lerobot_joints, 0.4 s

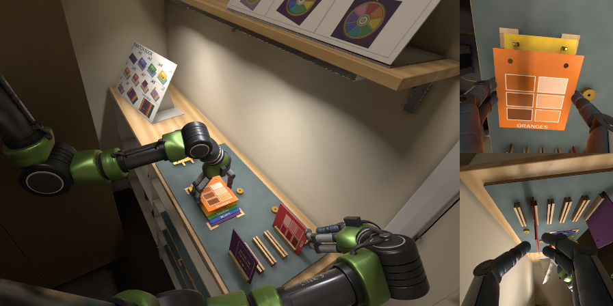R joints 11 26 76 -135 68 -3, 677 -173 1022, -4 67 -74, -100 -5 0, 16, tips 0 -17 145, 12 16 146, -12 16 147. L joints -14 4 102 -12 -68 -162, 544 126 938, -1 0 -100, 100 5 -1, 104, tips 0 60 146, 12 -61 147, -12 -61 146. Torso joints 735. Camera 263 -350 1527, 44 66 -61, 87 -48 11
{"right_j1.pos": 11.1, "right_j2.pos": 26.2, "right_j3.pos": 75.5, "right_j4.pos": -135.3, "right_j5.pos": 68.2, "right_j6.pos": -2.6, "right_grip.pos": 13, "right_thumb_x.pos": 0.0, "right_thumb_y.pos": -17.2, "right_thumb_z.pos": 145.3, "right_index_x.pos": 11.5, "right_index_y.pos": 16.2, "right_index_z.pos": 146.3, "right_middle_x.pos": -11.5, "right_middle_y.pos": 15.9, "right_middle_z.pos": 146.8, "left_j1.pos": -14.0, "left_j2.pos": 4.0, "left_j3.pos": 101.8, "left_j4.pos": -11.6, "left_j5.pos": -67.6, "left_j6.pos": -162.2, "left_grip.pos": 82, "left_thumb_x.pos": 0.0, "left_thumb_y.pos": 60.0, "left_thumb_z.pos": 145.7, "left_index_x.pos": 11.5, "left_index_y.pos": -61.1, "left_index_z.pos": 146.8, "left_middle_x.pos": -11.5, "left_middle_y.pos": -60.9, "left_middle_z.pos": 146.4, "t1.pos": 735.1}

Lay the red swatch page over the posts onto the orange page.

{"right_j1.pos": 8.8, "right_j2.pos": 25.0, "right_j3.pos": 73.6, "right_j4.pos": -135.6, "right_j5.pos": 64.2, "right_j6.pos": -3.5, "right_grip.pos": 13, "right_thumb_x.pos": 0.0, "right_thumb_y.pos": -16.8, "right_thumb_z.pos": 145.4, "right_index_x.pos": 11.5, "right_index_y.pos": 16.8, "right_index_z.pos": 146.4, "right_middle_x.pos": -11.5, "right_middle_y.pos": 16.1, "right_middle_z.pos": 146.9, "left_j1.pos": -11.8, "left_j2.pos": 2.4, "left_j3.pos": 102.5, "left_j4.pos": -10.4, "left_j5.pos": -65.1, "left_j6.pos": -164.1, "left_grip.pos": 71, "left_thumb_x.pos": 0.0, "left_thumb_y.pos": 46.1, "left_thumb_z.pos": 147.2, "left_index_x.pos": 11.5, "left_index_y.pos": -50.1, "left_index_z.pos": 148.8, "left_middle_x.pos": -11.5, "left_middle_y.pos": -47.9, "left_middle_z.pos": 148.4, "t1.pos": 735.1}
